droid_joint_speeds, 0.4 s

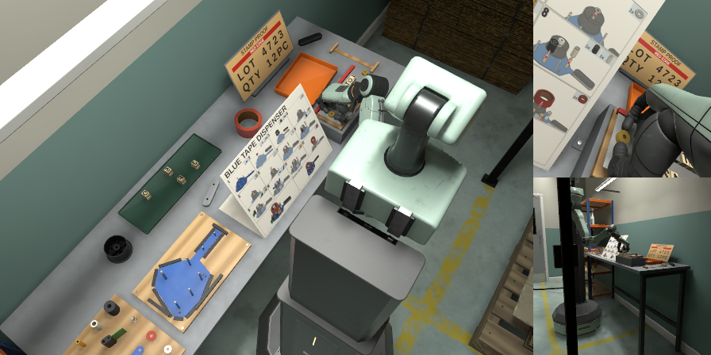R joints -28 19 97 29 -92 -47, 515 353 938, 1 0 -100, 13 99 0, 11, tips 22 35 129, 24 77 130, 8 52 81, -13 48 73. Torso joints 707. Base. Camera -448 -60 2296, 40 30 -87, 56 -83 -2

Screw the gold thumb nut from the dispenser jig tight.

[0.03, 0.42, -0.67, 0.36, -0.58, -1.27, 0.93, 0.000, 0.005, -0.003, 0.000, -0.003, 0.000, 0.000, 0.000, 0.022, 0.000, 0.000, 0.018, 0.000, 0.000, 0.000, 0.000]
